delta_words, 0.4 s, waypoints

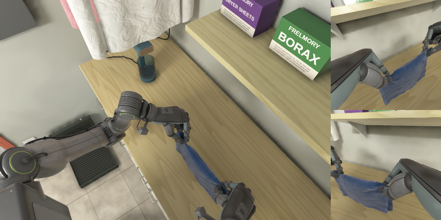R 150 785 205, -17 81 55, 81 -20 56, 0, tips 21 41 148, 20 60 149, 8 54 75, -12 51 67, -26 50 61. L 33 785 377, 31 90 -30, -92 21 -34, 0, tips 19 -42 149, 20 -61 149, 7 -54 74, -12 -51 67, -26 -50 61. Camera 1048, -4 84 54, 100 5 0

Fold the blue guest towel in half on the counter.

R right 8 down 3 away 5t500532487i506470485m500500500r500500500l500500500 L right 7 down 4 away 5t503467486i506528486m500501500r500500500l501500500
